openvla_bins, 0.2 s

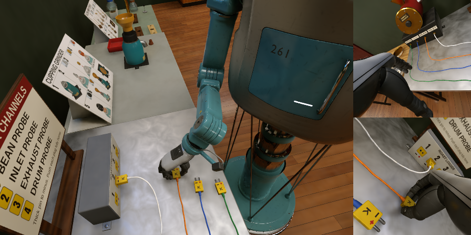R -2 184 638, 7 64 77, -98 18 -6, 23, tips 16 28 125, 21 65 126, 4 65 126. L 237 209 265, 9 69 72, 69 -56 46, 96, tips 15 12 123, 21 -106 124, 4 -106 125. Base. Camera 600, -9 -69 -72

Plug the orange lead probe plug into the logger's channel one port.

128 127 126 128 128 128 20 128 130 127 128 128 128 128 129 127 128 128 128 128 128 128 255 128 128 128 128 128 128 128 128 128 128 128 128
